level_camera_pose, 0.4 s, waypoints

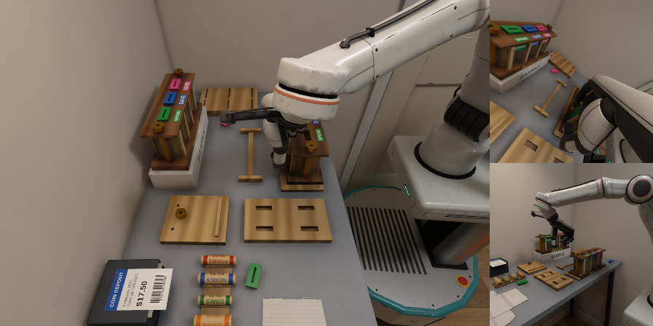R 57 450 458, 2 100 4, -3 -4 100, 25, tips 23 34 155, 24 99 156, 9 62 105, -14 57 94, -30 55 85. Base. Camera 620, -2 73 68, 100 3 0
R514613365502600504497496600025t500500500i500500500m500500500r500500500l500500500 B500500500

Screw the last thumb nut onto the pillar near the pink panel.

R499611360498600503444497583025t499500500m500500499l500501499
